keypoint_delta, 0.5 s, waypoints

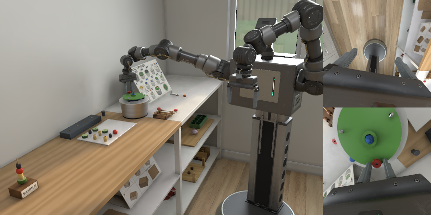R -252 585 1954, 0 100 0, -85 0 -53, 34. L 337 443 1232, 0 100 0, -77 0 64, 110. Base. Camera 743, -1 34 94, 100 4 0

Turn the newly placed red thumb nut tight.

R501501501495501505504501492 L500500500 B500500500
